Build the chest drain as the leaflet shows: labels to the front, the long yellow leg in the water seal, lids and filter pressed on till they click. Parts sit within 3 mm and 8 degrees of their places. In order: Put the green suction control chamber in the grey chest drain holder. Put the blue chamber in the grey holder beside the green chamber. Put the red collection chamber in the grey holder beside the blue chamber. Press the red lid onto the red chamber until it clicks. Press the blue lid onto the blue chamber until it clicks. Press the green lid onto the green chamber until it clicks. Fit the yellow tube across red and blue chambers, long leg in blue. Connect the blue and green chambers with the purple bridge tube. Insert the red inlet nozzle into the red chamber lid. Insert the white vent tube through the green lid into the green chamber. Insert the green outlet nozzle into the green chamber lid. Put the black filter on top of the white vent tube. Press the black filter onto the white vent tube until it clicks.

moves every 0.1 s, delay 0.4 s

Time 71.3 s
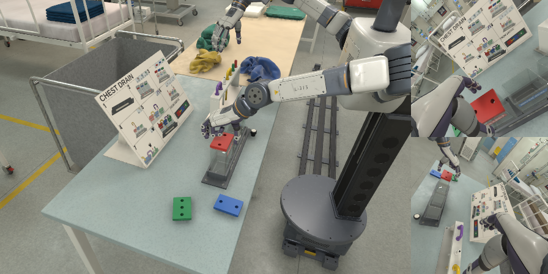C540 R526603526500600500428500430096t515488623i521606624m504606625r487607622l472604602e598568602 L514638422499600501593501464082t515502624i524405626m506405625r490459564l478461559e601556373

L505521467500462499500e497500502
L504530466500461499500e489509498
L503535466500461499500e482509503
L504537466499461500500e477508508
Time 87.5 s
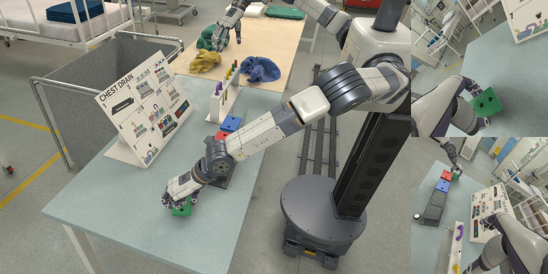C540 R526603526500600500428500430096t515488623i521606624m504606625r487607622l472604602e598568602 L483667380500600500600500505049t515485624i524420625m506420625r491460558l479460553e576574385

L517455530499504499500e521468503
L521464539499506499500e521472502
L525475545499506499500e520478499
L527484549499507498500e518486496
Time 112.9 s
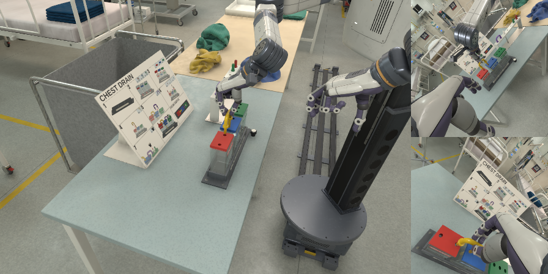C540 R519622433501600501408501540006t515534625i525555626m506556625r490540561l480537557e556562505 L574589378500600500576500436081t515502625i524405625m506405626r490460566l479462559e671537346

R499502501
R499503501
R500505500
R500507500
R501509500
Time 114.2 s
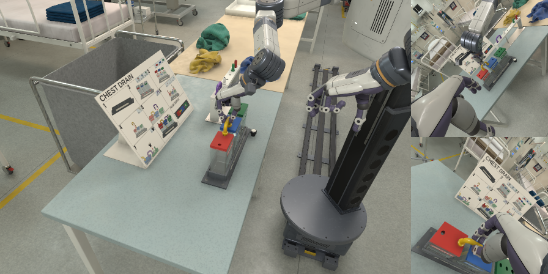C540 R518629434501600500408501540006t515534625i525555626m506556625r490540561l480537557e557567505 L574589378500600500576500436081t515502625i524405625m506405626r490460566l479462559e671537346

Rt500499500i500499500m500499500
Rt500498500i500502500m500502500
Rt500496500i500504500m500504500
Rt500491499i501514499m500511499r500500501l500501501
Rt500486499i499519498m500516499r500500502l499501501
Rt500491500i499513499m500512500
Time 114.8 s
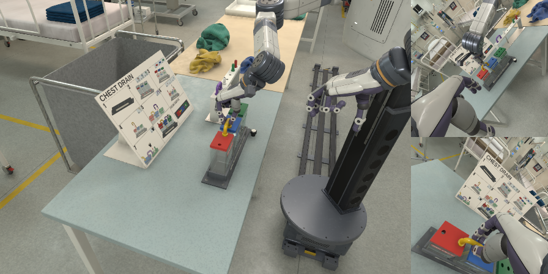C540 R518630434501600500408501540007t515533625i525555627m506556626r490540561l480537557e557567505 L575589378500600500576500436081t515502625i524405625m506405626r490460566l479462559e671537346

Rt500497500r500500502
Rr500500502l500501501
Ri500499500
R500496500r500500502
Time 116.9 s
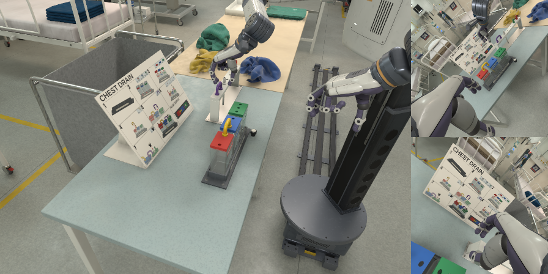C540 R517617478500600499408500538036t515521624i524572625m506573625r491540566l479539559e550560551 L574589378500600500576500436081t515502625i524405625m506405626r490460566l479462559e671538346

R499516532501499500500
R499516521
R499511510
R499506504
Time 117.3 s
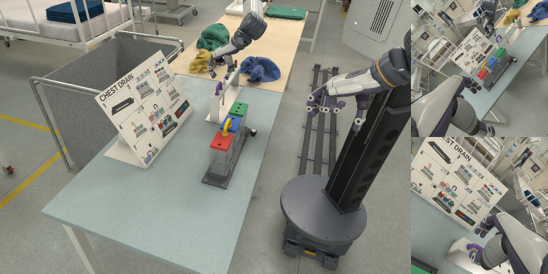C540 R516624500500600499407500537036t515521624i524572625m506573625r491540566l479539559e556560572 L574589378500600500576500436081t515502625i524405625m506405626r490460566l479462559e671537346

hold
hold
hold
R500504499t500505500i500496500m500495500
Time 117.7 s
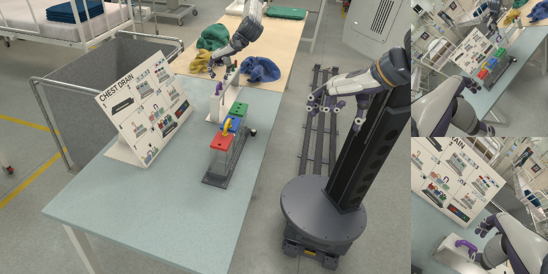C540 R516629510500600500407500536036t515521624i524572625m506573625r491540566l479539559e560562579 L575589378500600500576500436081t515502625i524405625m506405626r490460566l479462559e671537346

R500509499
R500512500t500505500i500496500m500495500
R500513500t500504500i500496500m500495500
R500513500499499500500t500504500i500496500m500495500
R500511499t500504500i500496500m500495500
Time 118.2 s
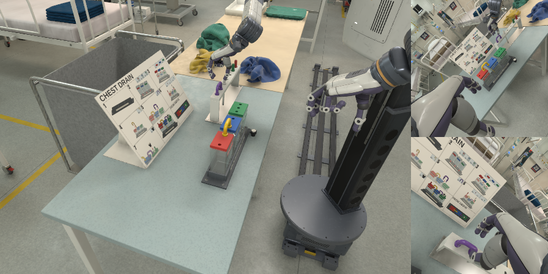C540 R515630510500600500407500536035t515522624i524572625m506572625r491540566l479539559e560562579 L575589378500600500576500436081t515502625i524405625m506405626r490460566l479462559e671537346

R500507500t500504500i500496500m500495500
Rt500504500i500496500m500495500
Rt500504500i500495500m500495500
Rt500504500i500495500m500495500
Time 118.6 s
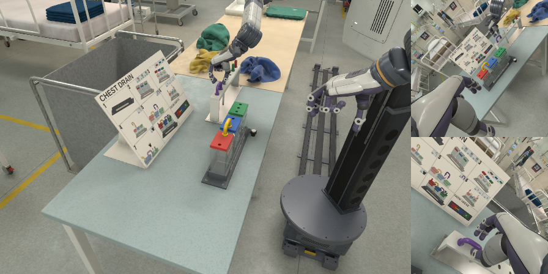C540 R515635510500600500406500535022t515528624i524566625m506565625r491540566l479539559e560565579 L574589378500600500576500436081t515502625i524405625m506405626r490460566l479462559e671537346

Rt500504500i500495500m500495500
Rt500499500i500495500m500500499
Rt500502499i500499500m500498499
Rt500508498i499498499m500496498r500501499
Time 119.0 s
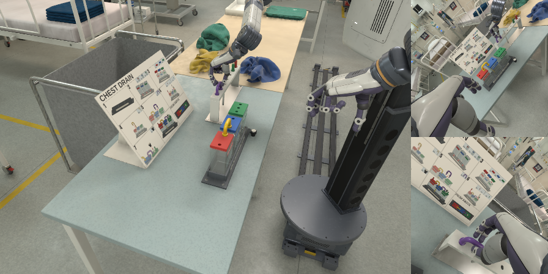C540 R515637510500600500406500535012t515533624i524561625m506559625r491540566l479539559e560566579 L574589378500600500576500436081t515502625i524405625m506405626r490460566l479462559e671537346

Rt501514496i499497498m500494498r500500497l500501498
Rt502517495i498494498m500493497l501500497
Rt501515495m499492497r500500497l501500497
Rr500500497l501501498
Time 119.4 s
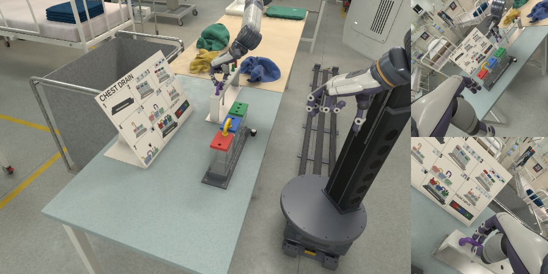C540 R515637510500600500406500535009t515532625i524557626m506557625r491540566l479539559e560566579 L575589378500600500576500436081t515502625i524405625m506405626r490460566l479462559e671537346

Ri499493497m499492496l500500498
Rl501499501
Rl501499501
Ri499494498l501499501
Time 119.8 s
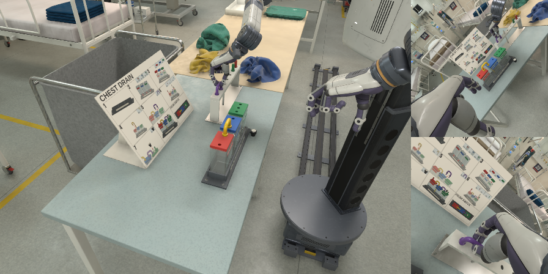C540 R515637510500600500406500535006t515535624i523557625m507556625r491540563l479539556e560566579 L575589378500600500576500436081t515502625i524405625m506405626r490460566l479462559e671537346

Rl501499501
hold
Rr499500499
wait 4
R500494500
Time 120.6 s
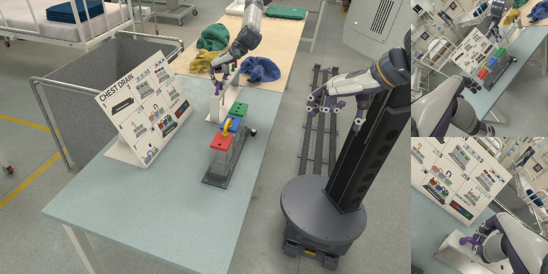C540 R515637510500600500406500535006t515535624i524557625m506556625r490540561l480538557e560566579 L574589378500600500576500436081t515502625i524405625m506405626r490460566l479462559e671537346

R500487500
R500478500
R501473499e499486503
R502469492e496484498
R504469483
R507473469501499500500
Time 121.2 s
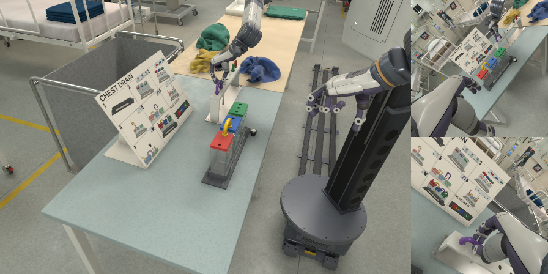C540 R515634510500600499406500535006t515535624i524557625m506556625r490540561l480538557e560565579 L574589378500600500576500436081t515502625i524405625m506405626r490460566l479462559e671537346

R509479458
R511486450500498500500e482497456
R512491448e484499454
R512496447500498500500e486500450
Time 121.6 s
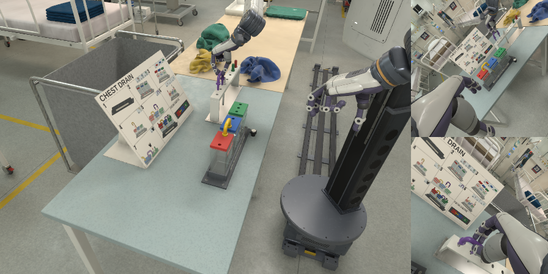C540 R516622505500600499406500535006t515535624i524557625m506556625r490540561l480538557e559559578 L575589378500600500576500436081t515502625i524405625m506405626r490460566l479462559e671537346

R512498448
R512500449
R512502450500499500500
R511505457500498500500
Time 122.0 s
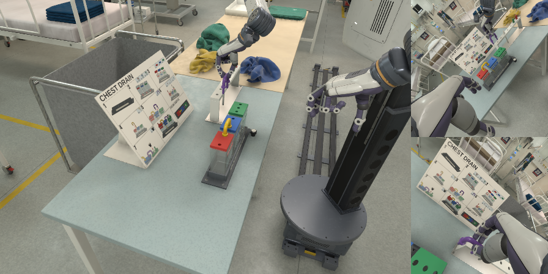C540 R521616486500600500406500533006t515535624i524557625m506556625r490540561l480538557e552558563 L574589378500600500576500436081t515502625i524405625m506405626r490460566l479462559e671537346

R509507465e501504464
R505509477500499501500e501501477
R503510486e501502486
R501507494e501505494
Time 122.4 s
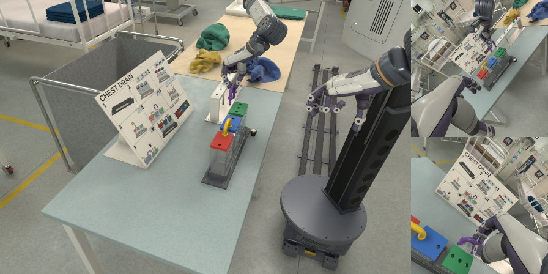C540 R526617466500600500405500531006t515535624i524557625m506556625r490540561l480538557e549560543 L574589378500600500576500436081t515502625i524405625m506405626r490460566l479462559e671537346

hold
hold
hold
R500502500
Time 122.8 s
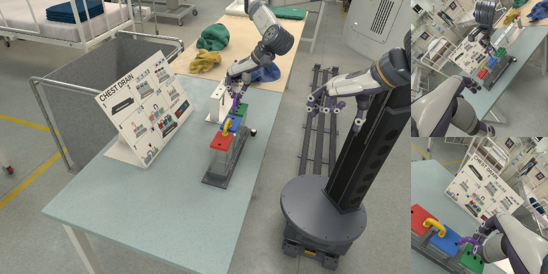C540 R528620457499600501405499530006t515535624i524557625m506556625r490540561l480538557e549562532 L575589378500600500576500436081t515502625i524405625m506405626r490460566l479462559e671537346

R500504501500500499500
R500506501
R500506501
R500506500
R500506500
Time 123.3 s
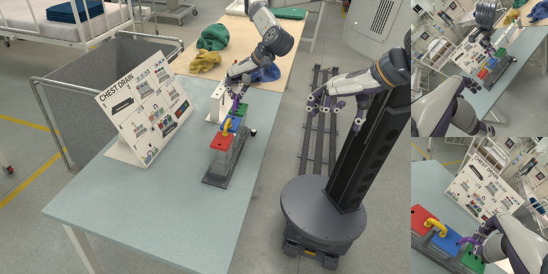C540 R528621457499600501405499530006t515535624i524557625m506556625r490540561l480538557e549563531 L575589378500600500576500436081t515502625i524405625m506405626r490460566l479462559e671537346

R500507500
R500509500
R500512500
R500514500
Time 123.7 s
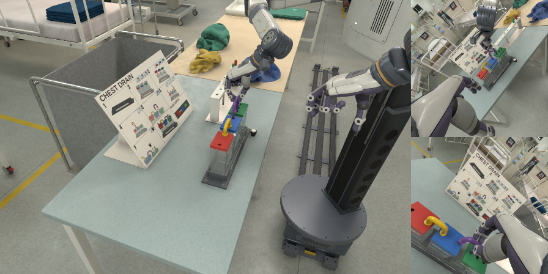C540 R528623457500600500405500530006t515535624i524557625m506556625r490540561l480538557e549564532 L574589378500600500576500436081t515502625i524405625m506405626r490460566l479462559e671537346

R501513500
R500510500
hold
R500502500
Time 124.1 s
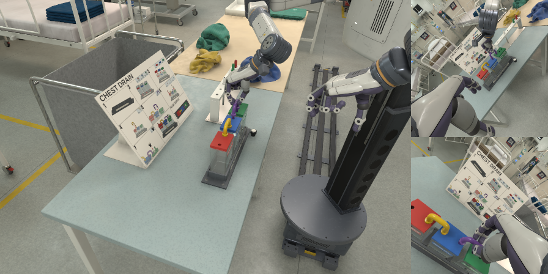C540 R528627457500600501405500530006t515535624i524557625m506556625r490540561l480538557e550566531 L574589378500600500576500436081t515502625i524405625m506405626r490460566l479462559e671537346

hold
hold
Rt500507498i499497499m500496498l500499501
Rt500501500i500500501m500499500l500500501
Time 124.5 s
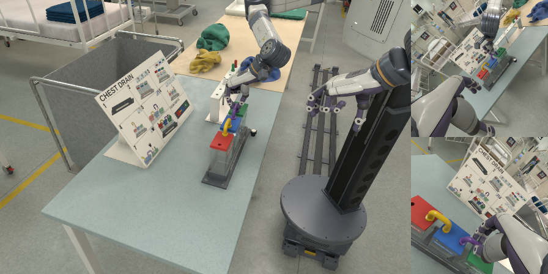C540 R528630457500600500405500530006t515535624i524557625m506556625r490540561l480538557e550568531 L575589378500600500576500436081t515502625i524405625m506405626r490460566l479462559e671537346

Rt500498500i500502500m500502500l500501500
Rt500496500i500504500m500504500l500501500
Rt500490499i500511499m500512499r500500502
Rt500485500i500515500m500517500l500500501
Rt500489500i500511500m500512500
Rt500495500r500500502l500500501
Rr500500502
Rr500500502l501501501
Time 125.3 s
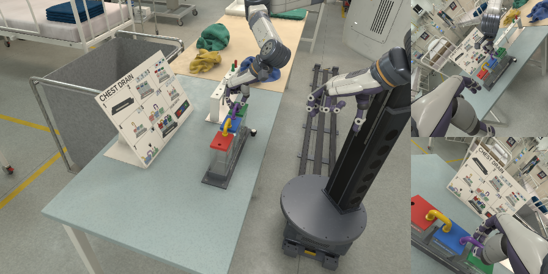C540 R528631457500600501405500530017t515530624i523562625m506562625r490540561l479538557e550568531 L574589378500600500576500436081t515502625i524405625m506405626r490460566l479462559e671537346

R500496500r500500502
R500489500l500501501
R500479501r500501501e497486503
R500468503r500501501e496480505
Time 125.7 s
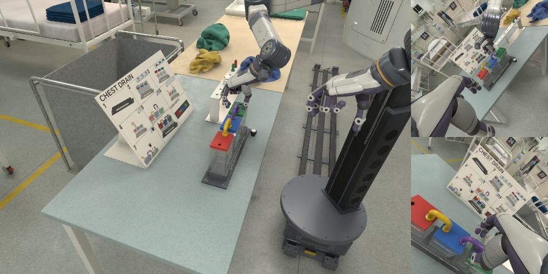C540 R528631457500600501405500530038t515520624i523573625m506573625r490539564l478538558e550568531 L575589378500600500576500436081t515502625i524405625m506405626r490460566l479462559e671537346

R501463513e496480514
R503464529e496480531
R504473544
R505485555500501500500
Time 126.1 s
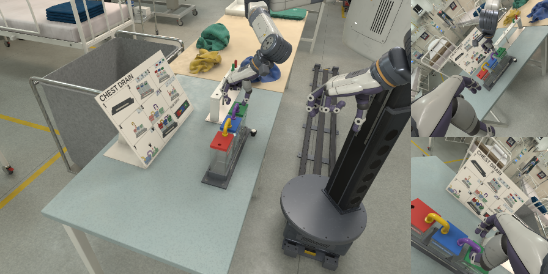C540 R528625457500600500405500530038t515520624i523573625m506573625r490540565l478539559e550566532 L574589378500600500576500436081t515502625i524405625m506405626r490460566l479462559e671537346

R505497559
R506505559e512500558
R506509559500501499500e516498558 Le499499500
R506510558
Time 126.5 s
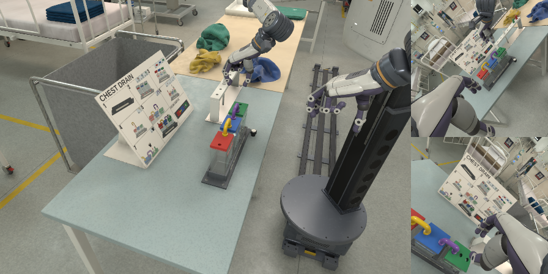C540 R529612469499600500405499530038t515520624i523573625m506573625r490540566l478539559e549558542 L575589378500600500576500436081t515502625i524405625m506405626r490460566l479462559e671538346

R506512558
R505510558
R506511559501501500500e534497555
R506510559e538494552
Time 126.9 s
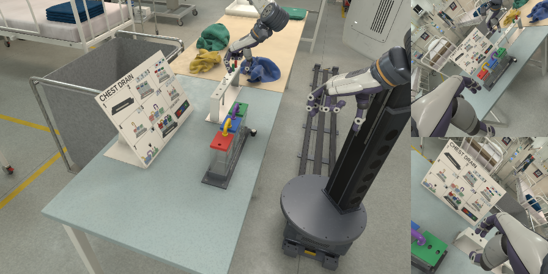C540 R531614493500600500405500531038t515520624i523573625m506573625r490540566l478539559e553557565 L574589378500600500576500436081t515502625i524405625m506405626r490460566l479462559e671537346

R506510559500501500500
R506511558500501500500
R506511558
R506511559500501500500
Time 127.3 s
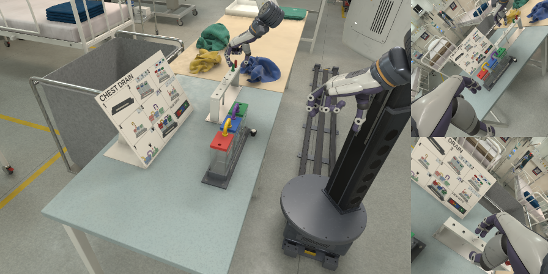C540 R534619517500600500405500532038t515520624i523573625m506573625r490540566l478539559e564558588 L574589378500600500576500436081t515502625i524405625m506405626r490460566l479462559e671537346

R505511558
R505512557500501500500
R505514552
R505514545
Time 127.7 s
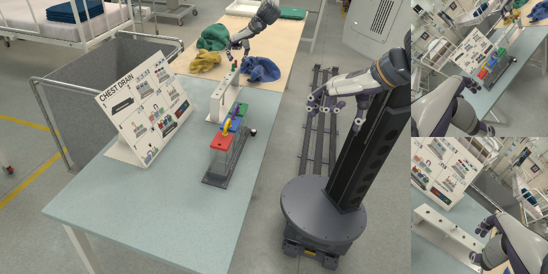C540 R536623540500600500406500533038t515520624i523573625m506573625r490540566l478539559e583556607 L574589378500600500576500436081t515502625i524405625m506405626r490460566l479462559e671537346

R503515534
R502515522500501500500
R501512511
R500506504
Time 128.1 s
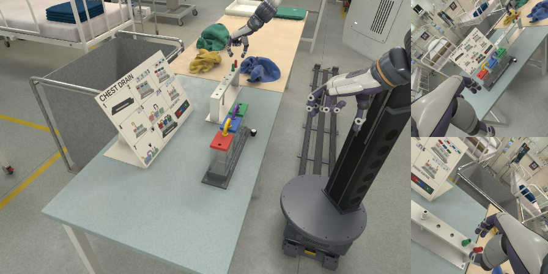C540 R538628562500600500406500534038t515520624i523573625m506573625r490540566l478539559e604552618 L575589378500600500576500436081t515502625i524405625m506405626r490460566l479462559e671537346

hold
hold
hold
R500504500t500505500i500495500m500495500
